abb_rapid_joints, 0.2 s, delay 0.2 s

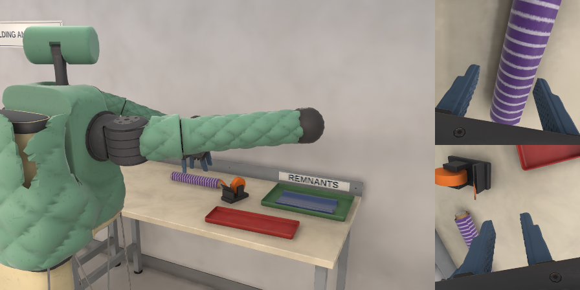R joints 96 56 -105 136 -118 77 -7, 618 -190 222, 39 1 -92, -92 -2 -39, 30. L joints 92 25 -114 79 96 -67 -36, 899 98 72, 1 0 -100, -100 -2 -1, 62. Torso joints 728. Base. Camera -793 -1036 799, 84 47 -28, 49 -87 -1
T_ROB_R: MoveAbsJ [96.2,55.7,-104.9,135.8,-118.3,76.9,-6.7], vmax, fine, tool0;
T_ROB_R: g_MoveTo 29.7;
T_ROB_L: MoveAbsJ [91.6,25.3,-113.9,78.9,95.6,-66.8,-36.5], vmax, fine, tool0;
T_ROB_L: g_MoveTo 61.9;
Set_torso [727.7];
Set_base [0.0,0.0,0.0];

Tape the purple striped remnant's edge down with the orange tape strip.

T_ROB_R: MoveAbsJ [96.2,55.9,-104.9,135.6,-118.1,76.7,-7.0], vmax, fine, tool0;
T_ROB_L: MoveAbsJ [92.6,28.1,-114.7,82.5,95.3,-66.6,-35.8], vmax, fine, tool0;
Set_torso [726.6];
Set_base [0.0,-0.1,-0.1];
